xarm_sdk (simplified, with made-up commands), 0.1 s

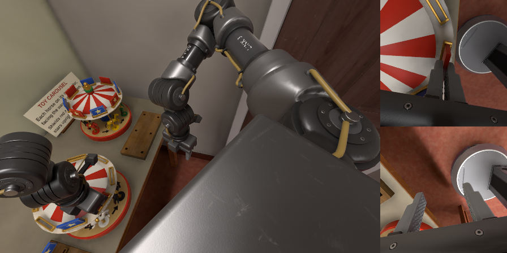R 349 -249 182, 0 0 -100, -98 -21 0, 57. L 389 52 216, 6 -5 -100, -94 -35 -4, 5. Base. Camera 102 -52 761, 43 -43 -80, -71 -71 0
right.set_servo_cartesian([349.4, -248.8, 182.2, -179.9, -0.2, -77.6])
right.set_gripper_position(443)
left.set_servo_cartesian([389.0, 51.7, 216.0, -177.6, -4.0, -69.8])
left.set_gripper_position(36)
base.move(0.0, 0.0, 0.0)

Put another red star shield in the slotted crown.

right.set_servo_cartesian([349.5, -249.4, 182.0, -179.9, -0.1, -77.6])
left.set_servo_cartesian([386.7, 49.2, 214.3, -177.9, -4.3, -70.1])
left.set_gripper_position(0)
base.move(-0.1, 0.0, 0.0)
